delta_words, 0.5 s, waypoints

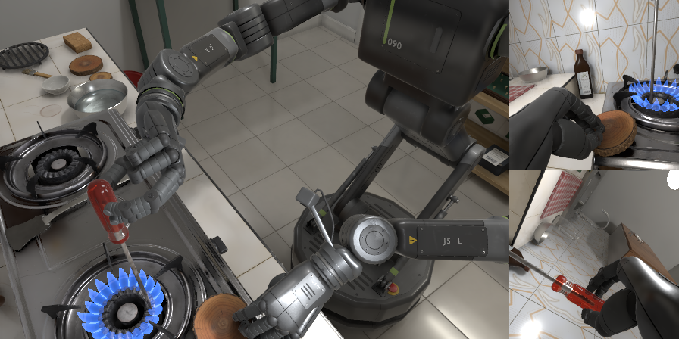R -167 340 280, -61 3 -79, 79 -1 -61, 17, tips 15 31 124, 24 63 125, 6 63 125, -10 43 56, -22 41 51. L -20 582 252, -64 77 1, 46 38 81, 0, tips 14 -43 123, 22 -51 126, 4 -50 125, -13 -51 122, -28 -53 109. Base. Camera 683, 0 72 70, 100 1 0

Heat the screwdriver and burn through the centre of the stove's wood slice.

R right 0 close 15t501525491i498488496m499488494r500500500l501499501 L left 1 down 5 away 2 tipaway 1t500499500i499502500m500500500r500499500l500500500 B500500500
